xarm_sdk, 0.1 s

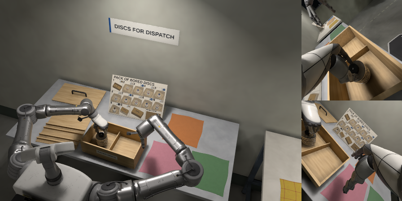R 575 -210 232, 0 0 -100, 95 30 0, 104, tips 9 -10 133, 25 112 135, 6 113 135, -11 113 131. L 612 92 105, 0 3 -100, 10 99 3, 22, tips 14 -21 134, 16 -70 136, 7 -49 67, -11 -47 60. Base. Camera -433 -581 1539, 70 23 -68, 33 -95 2
right.set_servo_cartesian([575.5, -210.5, 232.5, 180.0, 0.1, 107.4])
right.set_gripper_position(850)
right.move_thumb(8.8, -10.0, 133.1)
right.move_index(24.9, 112.2, 134.9)
right.move_middle(6.5, 112.7, 135.3)
right.move_ring(-11.4, 113.1, 131.3)
left.set_servo_cartesian([611.5, 91.8, 105.5, 178.2, -0.5, 174.4])
left.set_gripper_position(180)
left.move_thumb(13.8, -21.2, 134.0)
left.move_index(16.1, -69.9, 135.9)
left.move_middle(6.7, -48.7, 67.3)
left.move_ring(-10.8, -47.0, 60.2)
base.move(0.0, 0.0, 0.0)

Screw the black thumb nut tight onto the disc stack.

right.set_servo_cartesian([575.4, -210.4, 232.5, 180.0, 0.1, 107.4])
left.set_servo_cartesian([610.6, 92.0, 105.6, 178.0, -1.0, 154.9])
left.set_gripper_position(60)
left.move_thumb(13.8, -28.0, 132.6)
left.move_index(17.6, -59.6, 133.4)
left.move_middle(6.7, -48.7, 67.8)
left.move_ring(-10.8, -47.1, 60.2)
base.move(-0.1, 0.1, 0.0)
